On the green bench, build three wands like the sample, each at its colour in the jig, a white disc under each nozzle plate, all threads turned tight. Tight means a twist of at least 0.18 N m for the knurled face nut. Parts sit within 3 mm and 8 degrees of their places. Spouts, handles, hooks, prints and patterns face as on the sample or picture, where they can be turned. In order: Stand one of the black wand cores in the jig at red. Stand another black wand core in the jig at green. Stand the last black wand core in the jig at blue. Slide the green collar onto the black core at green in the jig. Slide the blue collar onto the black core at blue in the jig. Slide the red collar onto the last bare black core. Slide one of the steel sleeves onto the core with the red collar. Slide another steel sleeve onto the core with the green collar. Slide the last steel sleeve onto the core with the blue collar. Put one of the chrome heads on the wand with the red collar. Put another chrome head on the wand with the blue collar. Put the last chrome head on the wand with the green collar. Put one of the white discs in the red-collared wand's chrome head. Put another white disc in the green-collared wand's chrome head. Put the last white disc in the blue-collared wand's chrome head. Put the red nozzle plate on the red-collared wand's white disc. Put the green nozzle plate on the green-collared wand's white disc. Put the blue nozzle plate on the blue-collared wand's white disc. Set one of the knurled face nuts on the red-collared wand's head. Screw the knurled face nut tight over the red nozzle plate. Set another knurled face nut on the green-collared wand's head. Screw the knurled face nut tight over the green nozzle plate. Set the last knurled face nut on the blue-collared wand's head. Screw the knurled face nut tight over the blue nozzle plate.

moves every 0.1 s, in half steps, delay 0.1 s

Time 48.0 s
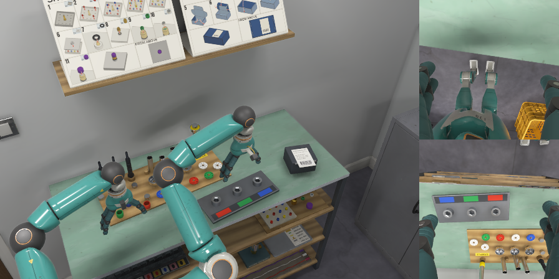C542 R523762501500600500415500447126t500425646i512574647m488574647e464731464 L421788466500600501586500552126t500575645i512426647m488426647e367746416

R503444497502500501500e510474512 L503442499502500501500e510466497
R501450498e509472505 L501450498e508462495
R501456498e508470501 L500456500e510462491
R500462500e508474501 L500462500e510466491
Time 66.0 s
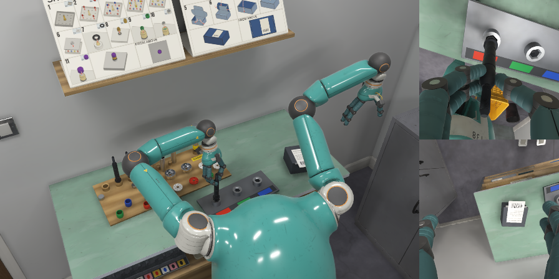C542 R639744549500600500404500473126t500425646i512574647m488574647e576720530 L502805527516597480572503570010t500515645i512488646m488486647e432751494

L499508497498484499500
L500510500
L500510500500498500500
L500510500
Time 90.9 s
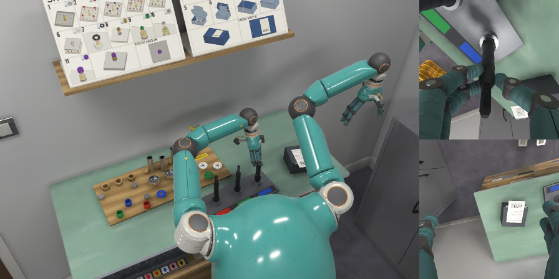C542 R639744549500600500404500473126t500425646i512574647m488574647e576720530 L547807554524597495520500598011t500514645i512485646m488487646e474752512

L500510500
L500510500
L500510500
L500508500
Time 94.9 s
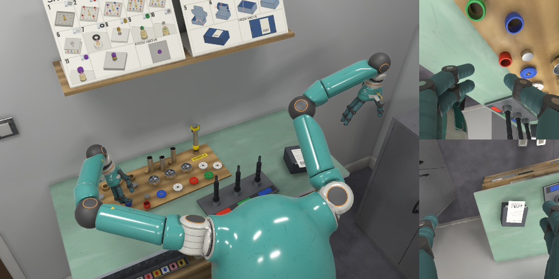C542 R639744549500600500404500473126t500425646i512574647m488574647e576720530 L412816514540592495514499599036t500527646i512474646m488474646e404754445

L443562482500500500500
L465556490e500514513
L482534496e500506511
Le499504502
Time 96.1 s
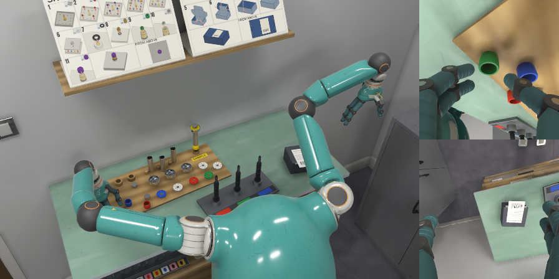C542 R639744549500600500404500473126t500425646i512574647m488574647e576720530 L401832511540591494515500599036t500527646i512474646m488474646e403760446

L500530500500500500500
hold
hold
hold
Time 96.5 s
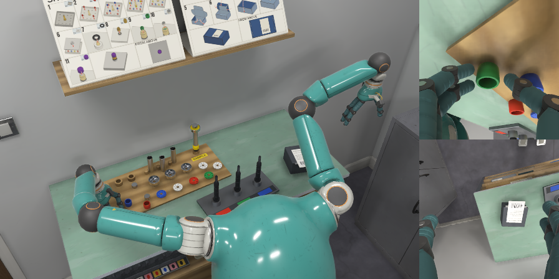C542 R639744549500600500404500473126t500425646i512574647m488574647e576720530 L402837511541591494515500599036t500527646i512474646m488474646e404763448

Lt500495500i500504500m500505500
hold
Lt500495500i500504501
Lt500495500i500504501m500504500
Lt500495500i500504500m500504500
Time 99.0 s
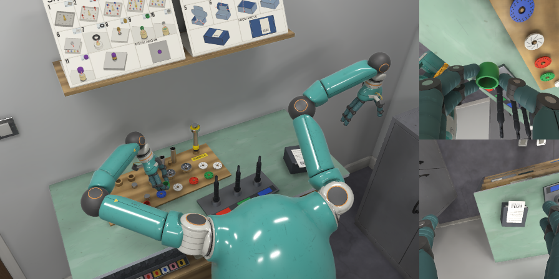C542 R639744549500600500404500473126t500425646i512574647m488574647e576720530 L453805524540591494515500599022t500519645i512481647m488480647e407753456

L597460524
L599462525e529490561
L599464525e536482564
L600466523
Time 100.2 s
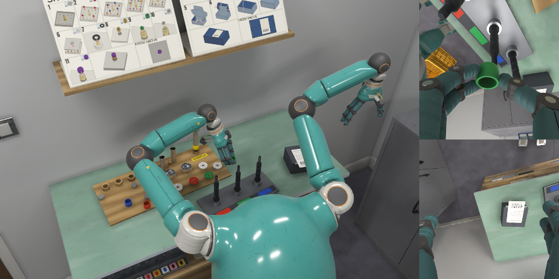C542 R639744549500600500404500473126t500425646i512574647m488574647e576720530 L519787539540591494515500599022t500519645i512481647m488480647e438746497

hold
L500504500
hold
hold
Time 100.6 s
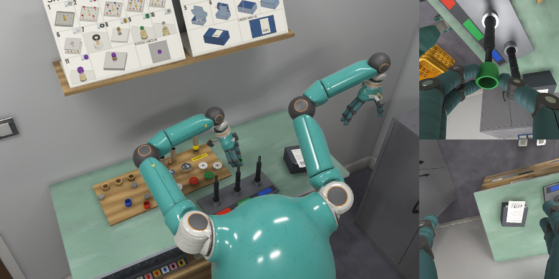C542 R639744549500600500404500473126t500425646i512574647m488574647e576720530 L524791540540591494515500599022t500519645i512481647m488480647e441748500

L502518501497500503500
L501538503494500504500
L501550503
L500552500
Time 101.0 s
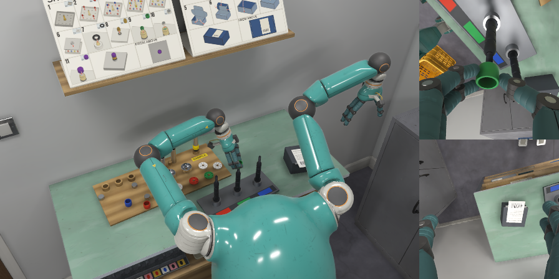C542 R639744549500600500404500473126t500425646i512574647m488574647e576720530 L524795540539592492515503599022t500519645i512481647m488480647e442750501

L499562497
L500568500e499526502
L500576500499500502500e501532504
L500580500e501538504
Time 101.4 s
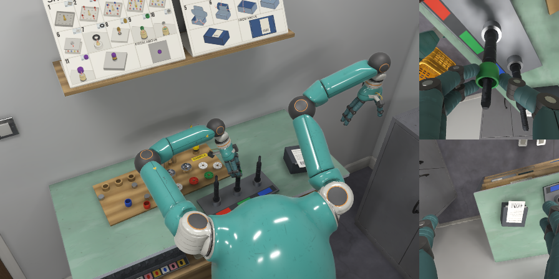C542 R639744549500600500404500473126t500425646i512574647m488574647e576720530 L524809540539592491515503599022t500519645i512481647m488480647e441756501

L501578498
L499560502
L500546500
L501530498
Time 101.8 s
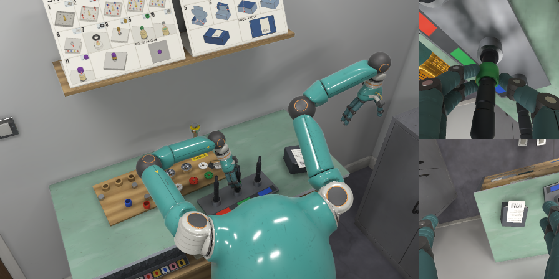C542 R639744549500600500404500473126t500425646i512574647m488574647e576720530 L524824541538592491515503599022t500519645i512481647m488480647e442764502

L500514500
hold
hold
L500502500501502498500t500493498i500506498m500506498
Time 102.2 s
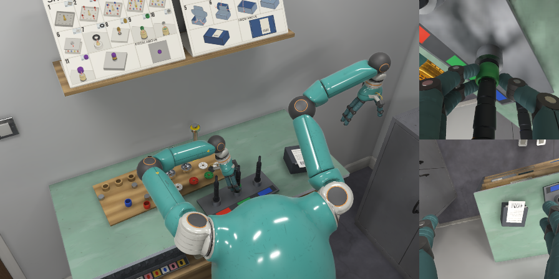C542 R639744549500600500404500473126t500425646i512574647m488574647e576720530 L524828541538592491515503599022t500519645i512481647m488480647e442766502

L500502500501504498500t500498499i500502499m500502499
L500500500t500501500i500499500m500499500
L500494500t500502500i500498500m500498500
L500470500500498500500t500503500i500497500m500497500
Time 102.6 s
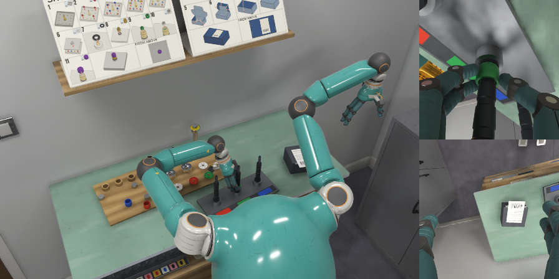C542 R639744549500600500404500473126t500425646i512574647m488574647e576720530 L524828541539592491517503599024t500520645i512480647m488479646e442767502

L497442501499496502500t500504500i500496500m500496500
L491418501t500505500i500495500m500495500
L484402498t500504500m500497500
L470398495t500503500m500498500
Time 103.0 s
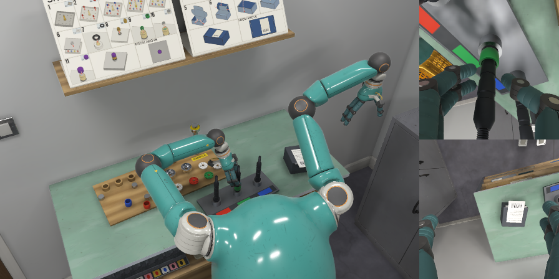C542 R639744549500600500404500473126t500425646i512574647m488574647e576720530 L523817541538592491515503599032t500525645i512476647m488475647e441761501

L455402495
L439414493501500498500
L425428490
L410446489
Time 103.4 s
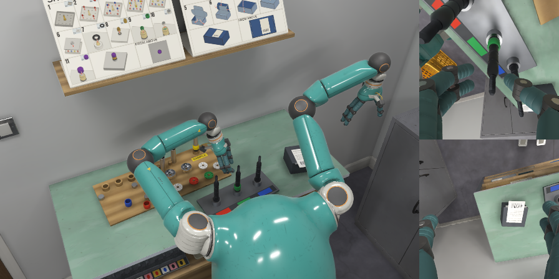C542 R639744549500600500404500473126t500425646i512574647m488574647e576720530 L516798540538592492515503599037t500527645i512473647m488474647e435751496

L402464488
L397482486e449490441
L395496485500500500500
L394508487
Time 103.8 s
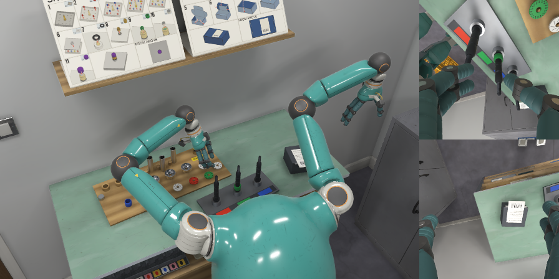C542 R639744549500600500404500473126t500425646i512574647m488574647e576720530 L496788537539592492515502599037t500528645i512473647m488474647e423747485

L392518487500500500500
L397522486
L397528486500500500500
L398534487
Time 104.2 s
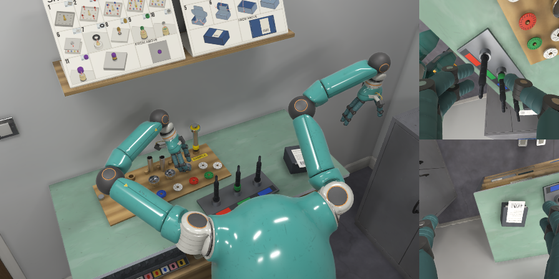C542 R639744549500600500404500473126t500425646i512574647m488574647e576720530 L470791534539592493515502599037t500528645i512473647m488474647e414749472

L400538488502500501500
L401544486
L403546486500500500500
L404550489500500500500e489510473
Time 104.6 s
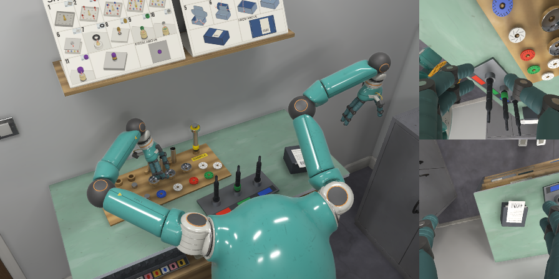C542 R639744549500600500404500473126t500425646i512574647m488574647e576720530 L448799531540592493515501599037t500528645i512473647m488474647e409752462

L409552488
L409556488
L409558486502500501500
L413562488
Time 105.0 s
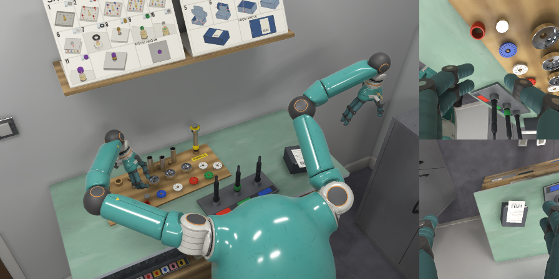C542 R639744549500600500404500473126t500425646i512574647m488574647e576720530 L428810528540591493515501599037t500528645i512473647m488474647e407756458

L419566490
L437564492500500500500
L458556493
L478532496
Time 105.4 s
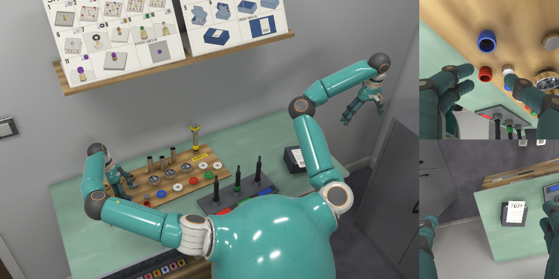C542 R639744549500600500404500473126t500425646i512574647m488574647e576720530 L411824526541591494515500599037t500528645i512473647m488474647e406762458

L494510500
L500500500
hold
L500502500
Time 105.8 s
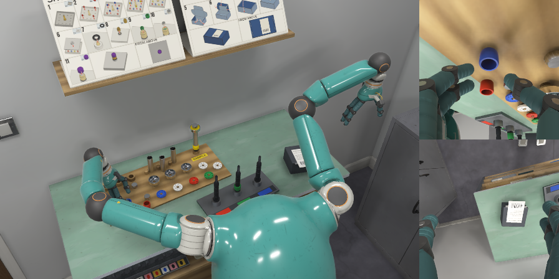C542 R639744549500600500404500473126t500425646i512574647m488574647e576720530 L408828526541591494515500599037t500528645i512473647m488474647e407764459

L502516501
L502532501
L500540500
L500536500
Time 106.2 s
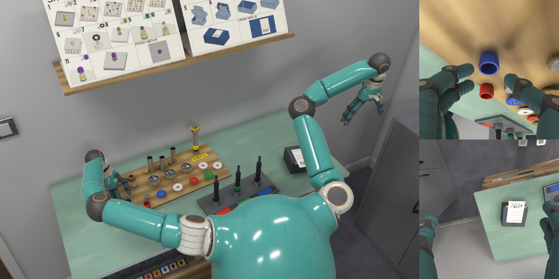C542 R639744549500600500404500473126t500425646i512574647m488574647e576720530 L408831526541591494515500599037t500528645i512473647m488474647e407765459

L502522501
hold
L500500500
hold
Lt500496500i500504500m500504500
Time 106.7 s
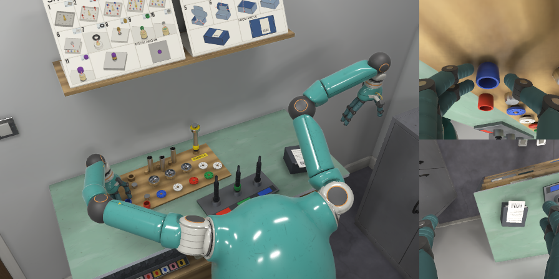C542 R639744549500600500404500473126t500425646i512574647m488574647e576720530 L408837526541591494515500599037t500528645i512473647m488474647e407768460

Lt500495500i500505500m500505500
Lt500495500i500505500m500505500
Lt500495500i500505500m500505500
Lt500495500i500505500m500505500
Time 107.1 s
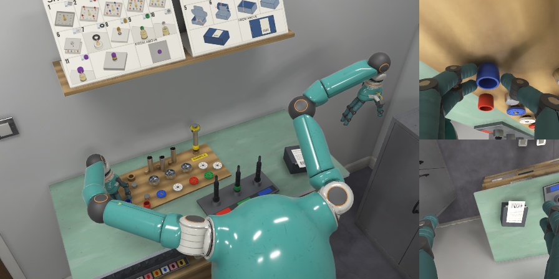C542 R639744549500600500404500473126t500425646i512574647m488574647e576720530 L408837526541591494515500599027t500523645i512478647m488478647e407768460

Lt500495500i500505500m500505500
Lt500499500i500501500m500501500
Lt500495498i500503498m500503498
Lt500492497i500506498m500506498
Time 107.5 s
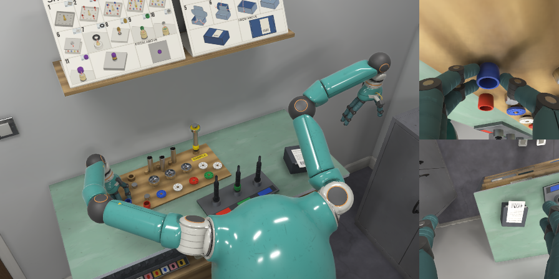C542 R639744549500600500404500473126t500425646i512574647m488574647e576720530 L408837526541591494515500599024t500521646i512480647m488480647e407768460

Lt500490496i500508497m500508497
L500498500
L502482501
L508464503t500491497
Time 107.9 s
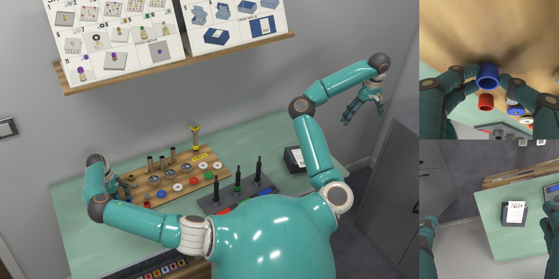C542 R639744549500600500404500473126t500425646i512574647m488574647e576720530 L408836526541591494515500599022t500520645i512481646m488481646e407768460

L533450508
L561444513
L583444517e499468497
L593450519e502472505
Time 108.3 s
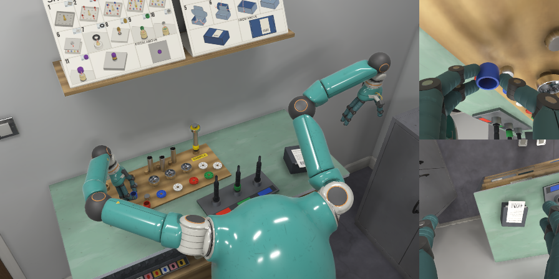C542 R639744549500600500404500473126t500425646i512574647m488574647e576720530 L417825528540591494515500599022t500520645i512481646m488481646e406763458

L597454520e506480513
L598454523
L601462521
L601464521
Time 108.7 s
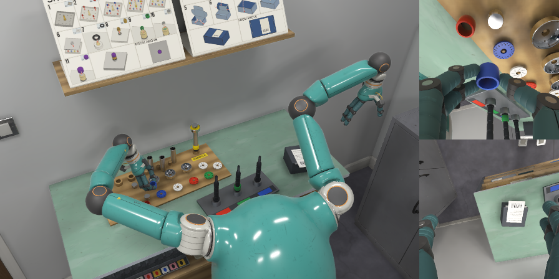C542 R639744549500600500404500473126t500425646i512574647m488574647e576720530 L439815532540591494515500599022t500520645i512481646m488481646e408758461

L601464521
L601464521
L603464522
L603468522
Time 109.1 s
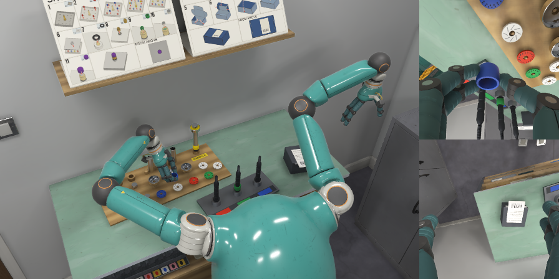C542 R639744549500600500404500473126t500425646i512574647m488574647e576720530 L458808536540591494515500599022t500520645i512481646m488481646e411756469

L603470522e534486555
L603470520e539482557
L603470520
L603470522
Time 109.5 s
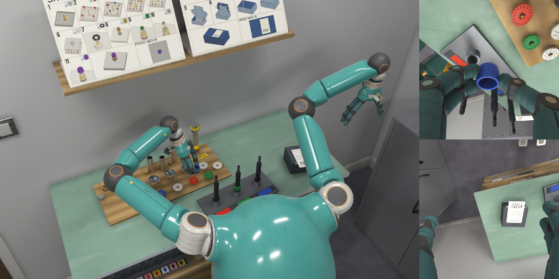C542 R639744549500600500404500473126t500425646i512574647m488574647e576721530 L484801541540591494515500599022t500520645i512481646m488481646e419754480

L604474523
L603474522
L603474522
L604476523
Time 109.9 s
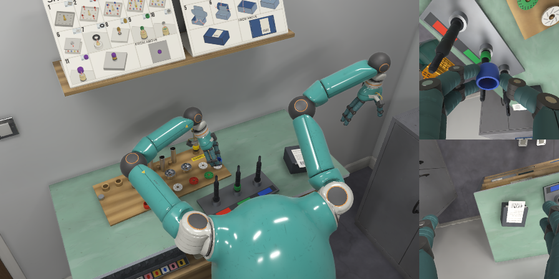C542 R639744549500600500404500473126t500425646i512574647m488574647e576720530 L503795545540591494515500599022t500520645i512481646m488481646e431751493

L604480523
L605482521
L605484521
L603490522
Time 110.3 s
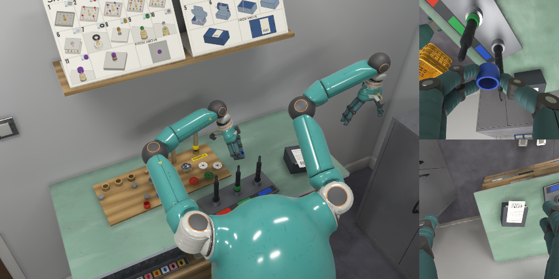C542 R639744549500600500404500473126t500425646i512574647m488574647e576720530 L529790550540591494515500599022t500520645i512481646m488481646e448749504

L589504519
L565514513
L534512506
L509504503
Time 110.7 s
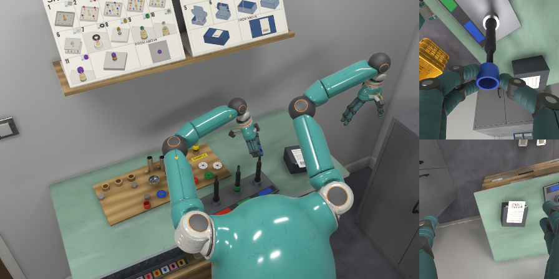C542 R639744549500600500404500473126t500425646i512574647m488574647e576720530 L547791554540591494515500599022t500520645i512481646m488481646e465748510

hold
L498500499
L498504499
L500516500498500506500
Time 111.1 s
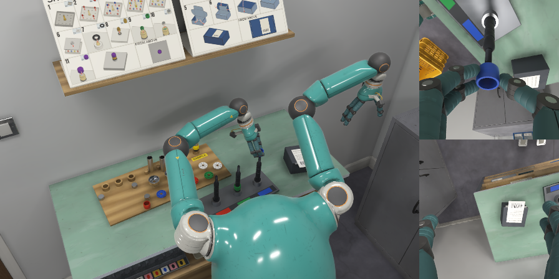C542 R639744549500600500404500473126t500425646i512574647m488574647e576720530 L547791554540591494515500599022t500520645i512481646m488481646e466748510

L503532499497500509500
L503544499497500508500
L500554500
L498562499
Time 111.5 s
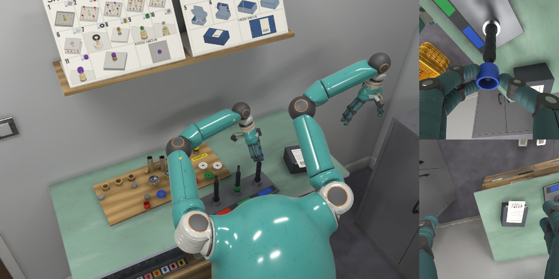C542 R639744549500600500404500473126t500425646i512574647m488574647e576720530 L547799554536593492515502599022t500520645i512481646m488481646e468750511

L500568500
L500578500
L500584500
L500576500
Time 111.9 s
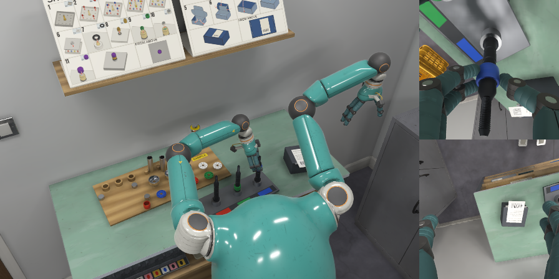C542 R639744549500600500404500473126t500425646i512574647m488574647e576720530 L547813554536593492515503599022t500520645i512481646m488481646e467758512

L500564500
L500546500e504518499
L500530500
L500514500
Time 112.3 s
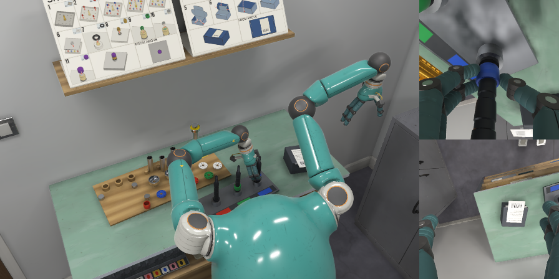C542 R639744549500600500404500473126t500425646i512574647m488574647e576720530 L547827554536593492515502599022t500520645i512481646m488481646e468766512

hold
hold
hold
L500502500500502500500t500493498i500506499m500505499
L500500500502504501500t500498500i500502500m500502500
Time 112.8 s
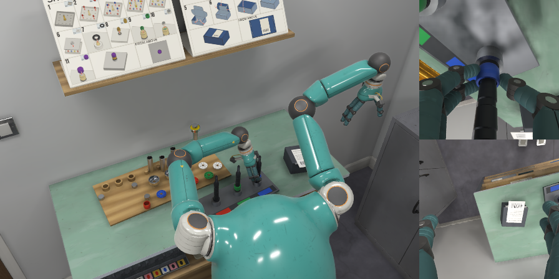C542 R639744549500600500404500473126t500425646i512574647m488574647e576720530 L547829554536593493515502599022t500520645i512481646m488481646e468766512

Lt500501500i500499500m500499500
L500494500t500502500i500498500m500498500
L497472501498498499500t500503500i500497500m500497500
L495444502498496499500t500504500i500496500m500496500
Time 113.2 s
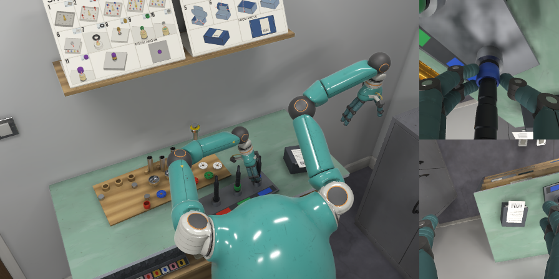C542 R639744549500600500404500473126t500425646i512574647m488574647e576720530 L547828554536593493516502599025t500521646i512480647m488479647e468766512

L483422505t500505500i500495500m500495500
L470410506t500504500
L450412508500506500500i500497500
L431424509500512500500
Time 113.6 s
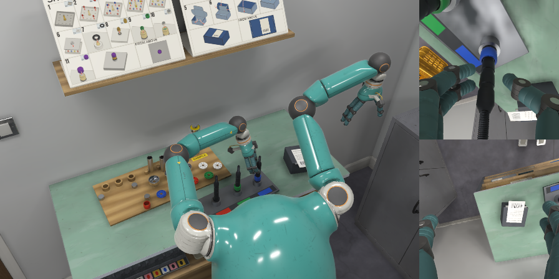C542 R639744549500600500404500473126t500425646i512574647m488574647e576720530 L543813555536593493514502599035t500526646i512475647m488475647e465758511

L415440512500514500500t500501500
L405454510498516499500
L398470506499518497500
L396482501501518498500
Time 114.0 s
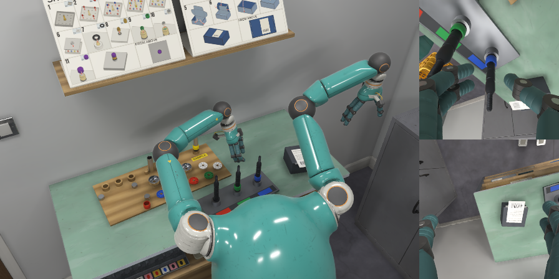C542 R639744549500600500404500473126t500425646i512574647m488574647e576720530 L526799557535593489524502597037t500528646i512473647m488474647e456752508

L395494496500518500500
L396500494500518500500
L395508490500518500500
L397514484500518500500
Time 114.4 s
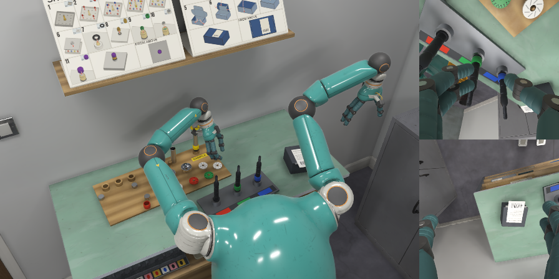C542 R639744549500600500404500473126t500425646i512574647m488574647e576720530 L503797556535593485537501593037t500528646i512473647m488474647e444752502

L397518478499518497500
L401520475499518497500
L402524471500518500500
L406528466500518500500
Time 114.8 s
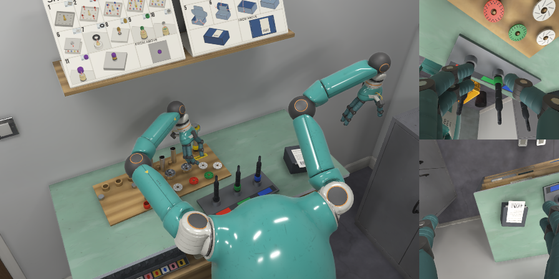C542 R639744549500600500404500473126t500425646i512574647m488574647e576720530 L483800553534592480548501588037t500528646i512473647m488474647e432755495

L405532462500518500500
L410534459500516500500
L414536456498516499500
L415540452498518499500e463506455
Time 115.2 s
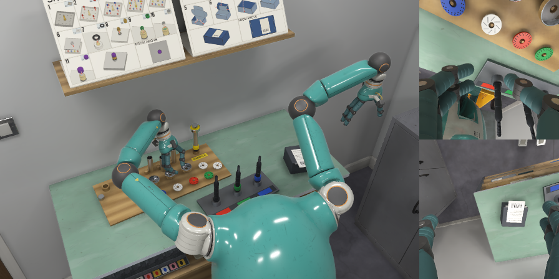C542 R639744549500600500404500473126t500425646i512574647m488574647e576720530 L462806545532592477559500580037t500528646i512473647m488474647e423758486

L418542449500518500500
L419544447500516500500
L423546447501514498500
L430552447498514499500
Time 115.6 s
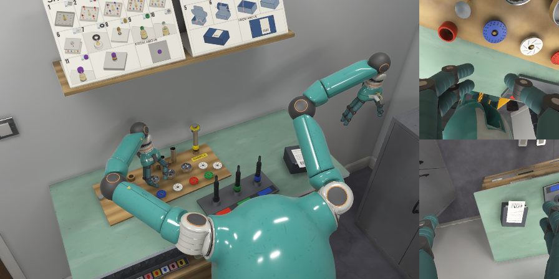C542 R639744549500600500404500473126t500425646i512574647m488574647e576720530 L441816533528592472570500571037t500528646i512473647m488474647e415760475

L446552455
L463548467500504500500
L482528485
hold
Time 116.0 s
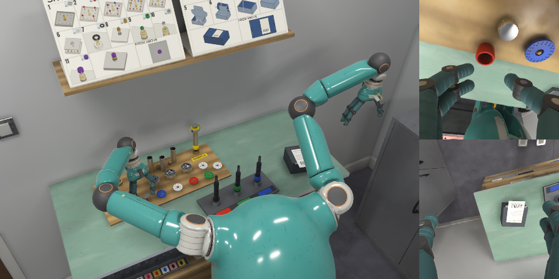C542 R639744549500600500404500473126t500425646i512574647m488574647e576720530 L430826524527591469575500567037t500528646i512473647m488474647e410764467

L500500500
hold
L500502500
L501516503
L501532503
